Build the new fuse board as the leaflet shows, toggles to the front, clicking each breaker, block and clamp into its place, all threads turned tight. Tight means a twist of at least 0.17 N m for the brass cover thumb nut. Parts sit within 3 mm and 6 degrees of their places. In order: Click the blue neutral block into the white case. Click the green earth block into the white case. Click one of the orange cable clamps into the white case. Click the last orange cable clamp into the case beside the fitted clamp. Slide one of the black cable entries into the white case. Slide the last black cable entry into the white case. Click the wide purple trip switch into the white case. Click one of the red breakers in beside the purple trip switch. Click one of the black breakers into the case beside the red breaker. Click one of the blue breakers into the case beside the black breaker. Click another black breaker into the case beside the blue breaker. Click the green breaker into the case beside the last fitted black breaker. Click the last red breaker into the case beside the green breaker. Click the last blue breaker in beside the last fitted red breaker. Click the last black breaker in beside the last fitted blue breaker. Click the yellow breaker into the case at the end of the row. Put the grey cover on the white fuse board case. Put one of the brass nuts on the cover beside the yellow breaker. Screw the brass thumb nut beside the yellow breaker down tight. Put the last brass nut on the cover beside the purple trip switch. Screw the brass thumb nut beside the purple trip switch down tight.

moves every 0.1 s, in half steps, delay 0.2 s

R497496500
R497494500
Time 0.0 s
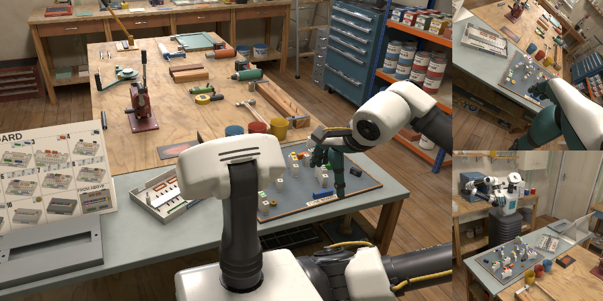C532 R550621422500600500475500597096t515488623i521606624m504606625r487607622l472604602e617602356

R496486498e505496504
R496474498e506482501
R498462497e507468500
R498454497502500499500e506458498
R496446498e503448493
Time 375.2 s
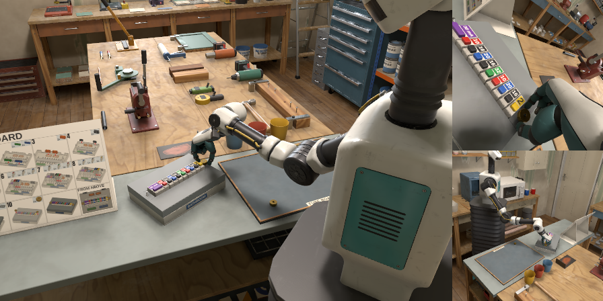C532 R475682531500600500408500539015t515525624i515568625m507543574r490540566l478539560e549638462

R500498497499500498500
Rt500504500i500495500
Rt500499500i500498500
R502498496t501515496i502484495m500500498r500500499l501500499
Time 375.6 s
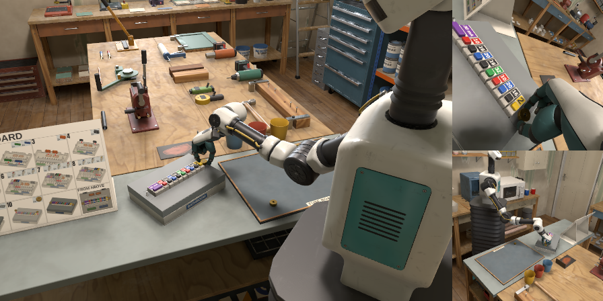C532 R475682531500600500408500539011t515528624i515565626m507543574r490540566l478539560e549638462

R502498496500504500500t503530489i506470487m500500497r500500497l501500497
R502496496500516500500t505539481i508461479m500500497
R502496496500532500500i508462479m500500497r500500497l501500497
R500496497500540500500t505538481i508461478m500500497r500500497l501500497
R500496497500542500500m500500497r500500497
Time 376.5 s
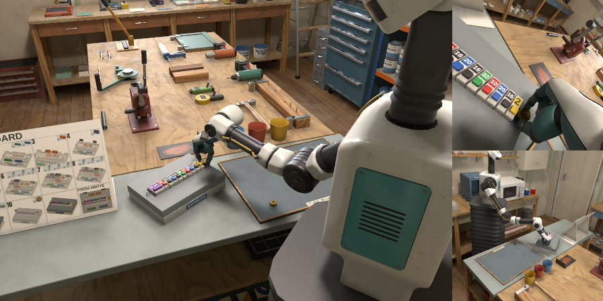C532 R475682531500600499425501566007t515531624i516563625m507544568r490540560l479539554e547641456

R500496497500542500500t504528489i505471487m500500497
R500496497500540500500t504527489i505472488m500501498r499501499l500501499
R500496497502526499500t505526490i504473489
Rr499501499l500501499
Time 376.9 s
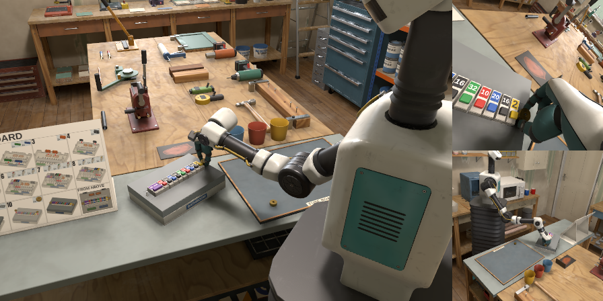C532 R475682531500600499448501585008t514531624i516563625m507544564r491541557l479540552e543642453

Rt506527489i505472488r500501499
hold
hold
Rt502514496i503485495
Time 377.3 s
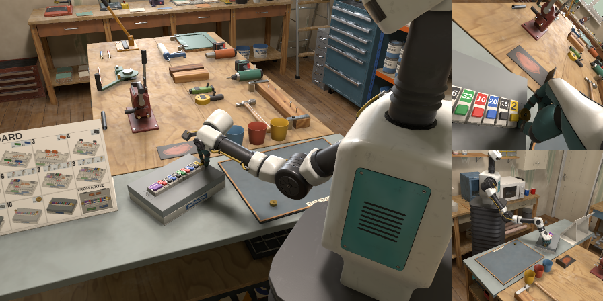C532 R475682531500600500458500591008t514531624i515563625m507545563r490542556l478541551e541642451

Rt499500500i500500501
Rt500498500i500502500
Rt499497500i499504500
Rt500495500i500505499m500500502r500499502l500499501
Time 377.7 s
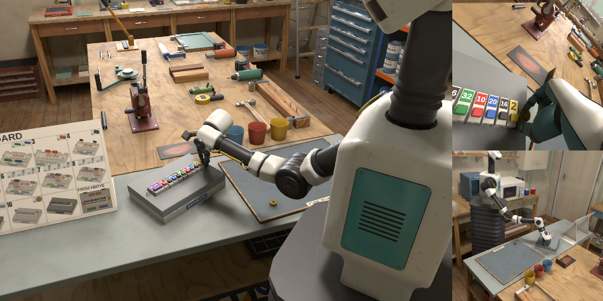C532 R475682531500600500458500591011t515529624i515565626m507545563r490542556l478541551e541642451

Rm500500506r500498506l500498505
Rt501498500i500501500m500498507r500500505l500499504
Rm499499507r500500503
Rm499500505r500500502l501500502
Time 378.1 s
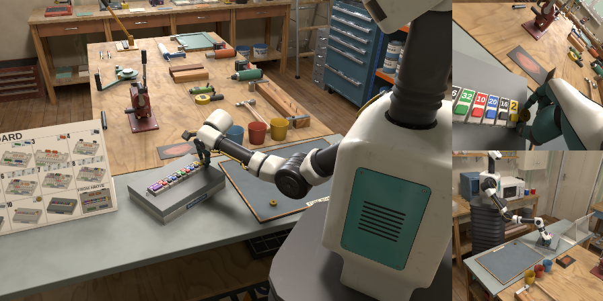C532 R475682531501600500458500591018t514524624i515569625m507544567r490540560l478540554e541642451

Rm500500502r500500502
Rm500500502r500500502l500500502
Rr500500502l500500502
R500496497500478500500r500500502
R500496497500440500500r500500502l500500502
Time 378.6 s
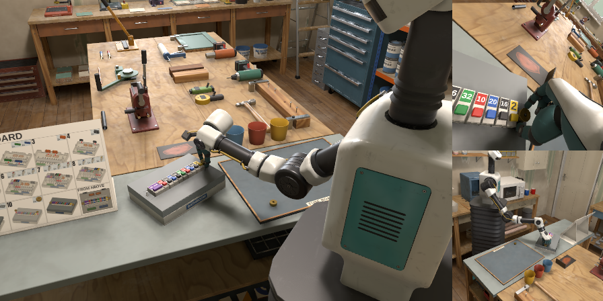C532 R475682531501600500458500591017t515524624i515569626m506543573r490541563l479540557e541642451

R503496498500410500500
R503496498498398501500
R500496497500414503500l501499500
R499496498500450503500
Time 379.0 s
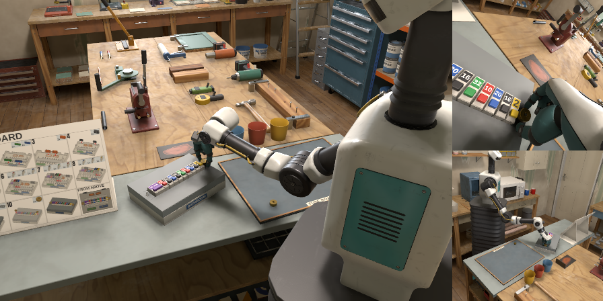C532 R475682531501600500430501572017t515524624i515569626m506543574r490541565l478540559e546642455

R499496496
hold
hold
Rt500504500i500495500
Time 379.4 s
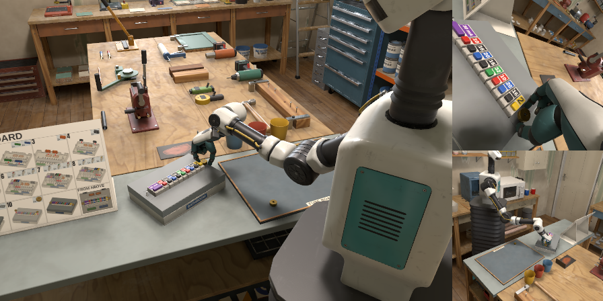C532 R475682531500600500408500539017t515524624i515569626m506543574r490541566l479539559e548638462

Ri500494500
Rt500504500i500494500
Rt500504500i500499499
Rt500499500i500497499
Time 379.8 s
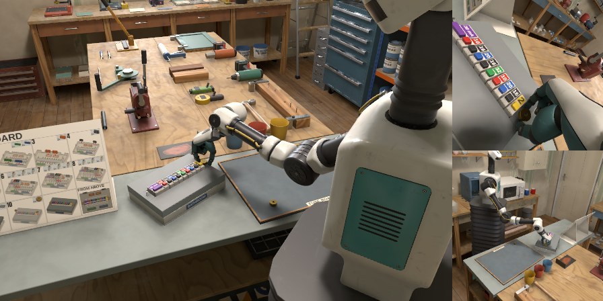C532 R475682531500600500408500539013t515527624i515566626m506543574r490541566l479539559e549638462

R500496497500502500500t501514496i503482495m500500499r500500499l500500499
R500496497500516500500t503529489i506468487m500500497r500500497l500500498
R502496496500532500500t505539481i508460478m500500497l501500497
R501496494502542499500i508462479m500500497r500500497
R502494496502542499500i508461478m500500497r500500497l501501497
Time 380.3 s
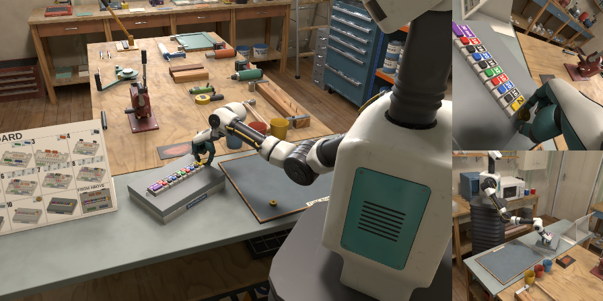C532 R475682531500600500410500543009t515529624i515563625m506543573r490541564l479539558e548639461

R502494496500542500500m500500497
R500496497500542500500t506536483i507462480m500500497r500500497l500500498
R500494497502544499500t506534485i506464482m500500497l500500498
R500494497502542499500t506530487i505468485m500500497r500501497l500500498
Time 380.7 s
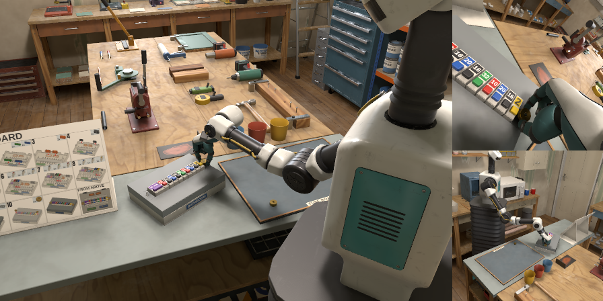C532 R475682531500600499425500566007t514531624i516563625m506543569r490541561l479540555e547642456

R500496497500542500500t506522492i503475490m500500497l500501498
R502496496500540500500t506514496i501483495m500500497r500501497l500501498
R503494498502526499500t507511497i502487496m500501498r499501498
Rt506513497i502486496l500501499
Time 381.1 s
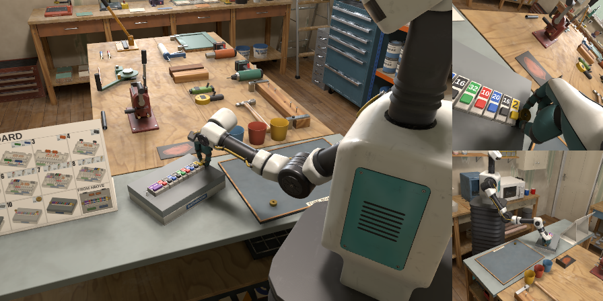C532 R475682531500600500448500585008t512530624i516563625m506543565r490541558l479540552e543642452

R500496497500502500500t505515496i502483495m500502499r499502499
Rt505522493i503478492m500501500l500501500
Rt506526490i505474489r500501500
Rt503514496i502486495
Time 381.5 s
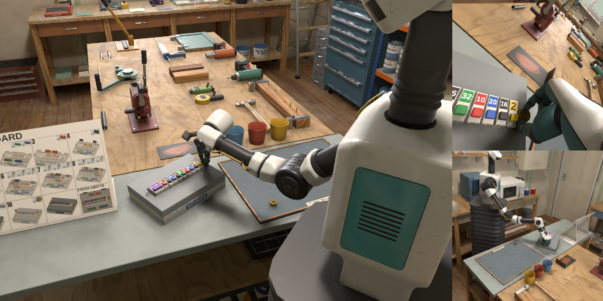C532 R475682531500600500458500591010t515529624i515563626m506545563r490542556l478541551e542642451

Rt500499500i500501500r500499500
Rt500497500i500503500
Rt501496500i500504500
Rt501496500i500504500
Rt500498500
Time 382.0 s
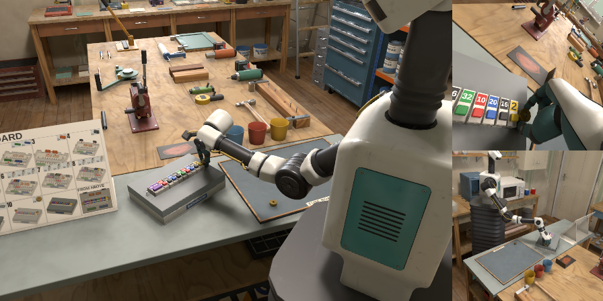C532 R475682531500600500458500591013t514527624i515566626m506545563r490542556l478542551e541642451

Ri500502500m500499505r500499504l500499501
Rm500498507r500499503l501498505
Rm500498508r500499507l500498504
Rm500498504r500499505l501499506
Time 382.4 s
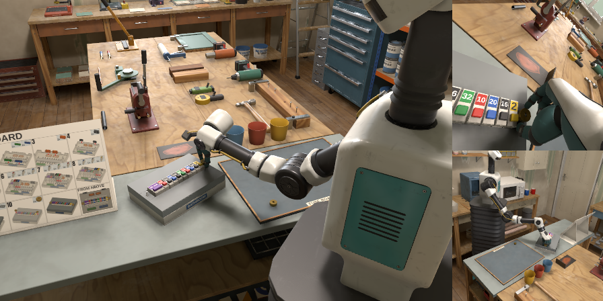C532 R475682531500600500458500591017t515525624i515569626m507544566r490541558l478541552e541642451

Rt501500500m500500502r500500503
Rm500500502r500500502l501500503
R502496496500478500500r500500502
R502496496500440500500m500501502r500500502l500500501
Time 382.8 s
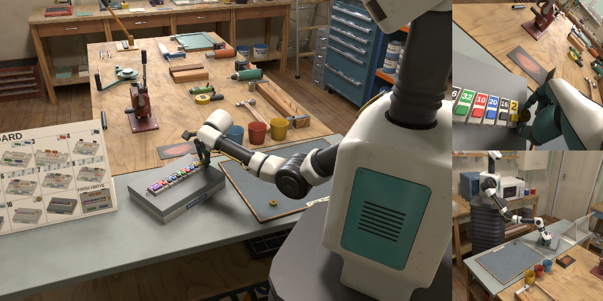C532 R475682531500600500458500591017t515524624i515570626m507542571r490541563l479539558e541642451

R503496498500410500500
R502496499500398500500
R500494500500414500500
R499494498501450502500
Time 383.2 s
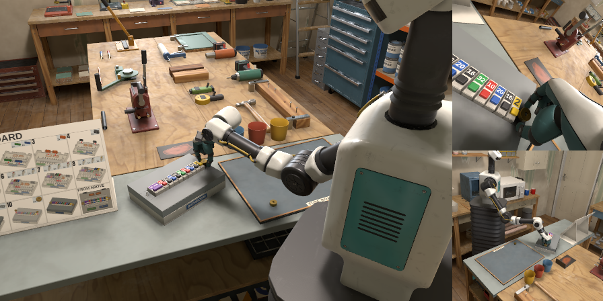C532 R476682531501600500424501565017t515524624i515570626m507543573r490541565l479539559e546642455

R499496496m500500501
hold
hold
Rt500504500i500494499
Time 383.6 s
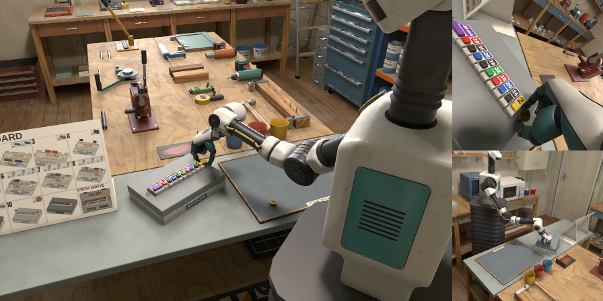C532 R475682531500600500408500539017t515524624i515570626m507543574r490541565l479539559e548638461

Ri500494500
Rt500504500i500495500
Rt500503500i500501500
Rt500506499i501492498
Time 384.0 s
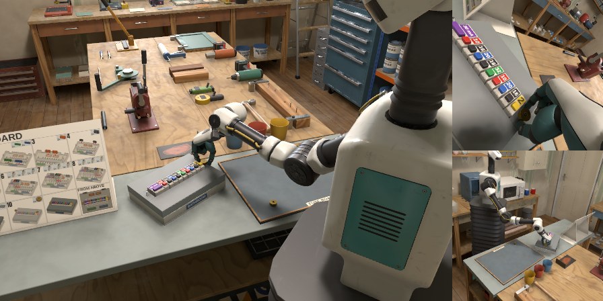C532 R475682531500600500408500540012t515528624i515566626m507543574r490541565l479539559e549639461

R502496496500502500500t502521493i504477492m500500497r500500498l500500498
R500496497500516500500t504534485i507464483r500500497
R499496496500530500500t504537482i507461479m500500497l501500497
R501494494500540500500t504538482i507461479m500500497r500500497
R499494496500542500500m500500497r500500497l501501498
R500496497500542500500m500500497l501501498
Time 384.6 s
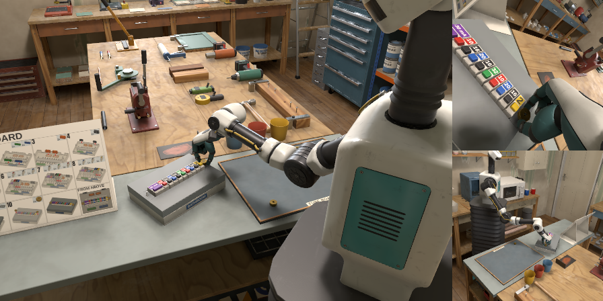C532 R475682531500600500412500548008t515531624i515563625m507543571r490541563l478539557e548640460

R500496497500542500500t508536482i507463480m500500497r500500497l500500498
R502496499500544500500t510534484i506465482m500500497l500500498
R503496498502544499500t511532486i505467484m500500497r500501497l500500498
R503494498502542499500t511531487i505469485m500500497l500501498
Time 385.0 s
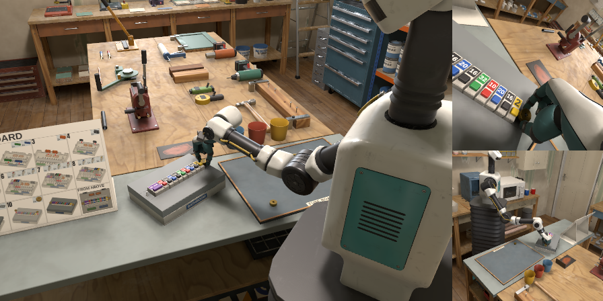C532 R475682531500600499430500571007t510531623i516563625m507543568r490541560l479540554e546642455

R503496498502540499500t511530487i504470486m500501498
R503496498500526500500t512528488i504471487m500501498r500501499l500501499
R502494496500512500500m500501499l500501499
Rt512528489i503472488r499501499
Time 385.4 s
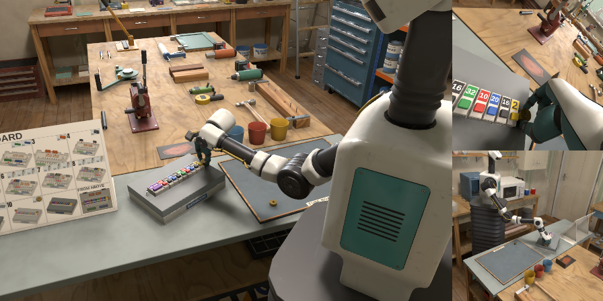C532 R475682531500600500453500588007t510531623i517563625m507544564r490541557l478541552e542642452

Rt512528489r499501499
hold
Rt506515495i503485495
R500496497t499500500i501500500r501500500
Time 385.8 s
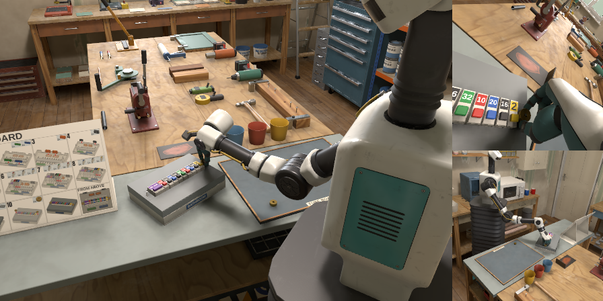C532 R475682531499600500458500591008t512531624i515563625m507545563r490542556l478542551e542642451

Rt499498500i501502500
Rt499496500i500504500
Rt501495500i499505500m500499503r500499502l500499501
Rt502496500i499504500m500499506r500497503l501497503
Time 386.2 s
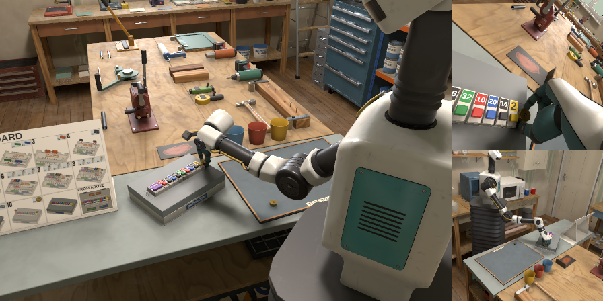C532 R475682531500600500458500591012t512528624i516566626m507545563r491543556l478542551e542642451

Ri499501500m500500506r499498506l500499504
Rt502500501m499500506l500499503
Rm499500505r500500503
Rt501501500m500500502r500500502l500500503
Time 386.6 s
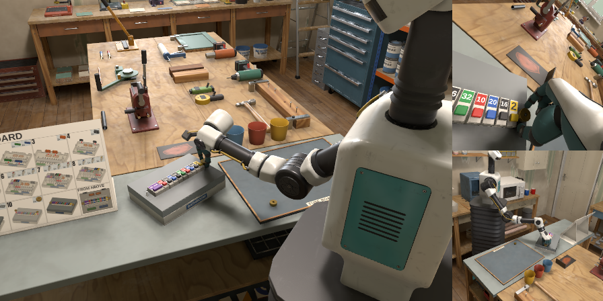C532 R475682531500600500458500591018t513524624i515570626m507544569r490540561l478540554e542642451

Rm500500502r500500502
Rm500500502r500500502
R500496497500480500500r500500502l501500502
R500496497500446500500r500500502
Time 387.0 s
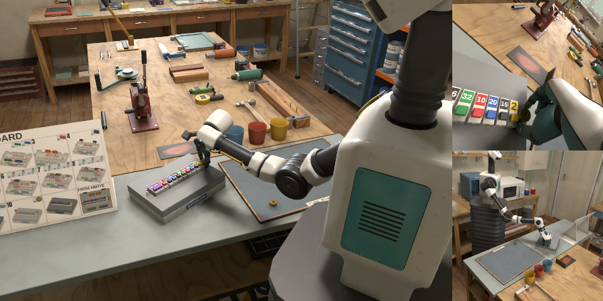C532 R475682531500600500458500591016t514525624i515569626m506543573r490540564l478540557e541642451

R503496498500418500500
R503496498500408500500l500499501
R502496499500426500500
R499494498501460502500
